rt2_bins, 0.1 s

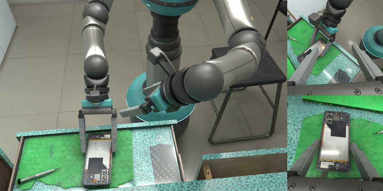R 557 180 725, 53 46 -72, 66 -75 0, 74. L 462 246 889, 2 -69 -73, -100 -3 0, 80. Camera 781 536 1389, -51 -43 -74, -64 77 -1

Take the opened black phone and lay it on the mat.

0 128 128 128 128 128 128 45 128 128 128 128 128 128 0
